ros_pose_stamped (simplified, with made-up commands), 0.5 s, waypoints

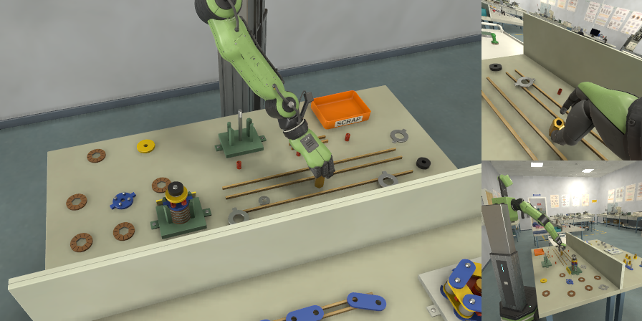R 255 -520 866, 16 22 -96, 78 -63 -1, 23, tips 15 20 125, 15 73 125, 6 43 74, -10 40 66. Base. Camera 287 -1359 1749, -20 66 -72, 96 28 -1
pose: {position: {x: 0.2554, y: -0.5199, z: 0.8661}, orientation: {x: -0.894, y: -0.426, z: -0.121, w: 0.063}}
gripper: {position: 0.0229}
thumb: {thumb_x: 0.0151, thumb_y: 0.0203, thumb_z: 0.1247}
index: {index_x: 0.0152, index_y: 0.0729, index_z: 0.1254}
middle: {middle_x: 0.0063, middle_y: 0.0435, middle_z: 0.0745}
ring: {ring_x: -0.0099, ring_y: 0.0400, ring_z: 0.0665}
base: {forward: 0.0000, left: 0.0000, turn_left: 0.000}

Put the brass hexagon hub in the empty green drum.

pose: {position: {x: 0.2552, y: -0.5203, z: 0.8537}, orientation: {x: -0.904, y: -0.404, z: -0.127, w: 0.058}}
gripper: {position: 0.0221}
thumb: {thumb_x: 0.0151, thumb_y: 0.0218, thumb_z: 0.1247}
index: {index_x: 0.0151, index_y: 0.0727, index_z: 0.1254}
middle: {middle_x: 0.0063, middle_y: 0.0435, middle_z: 0.0747}
ring: {ring_x: -0.0096, ring_y: 0.0403, ring_z: 0.0661}
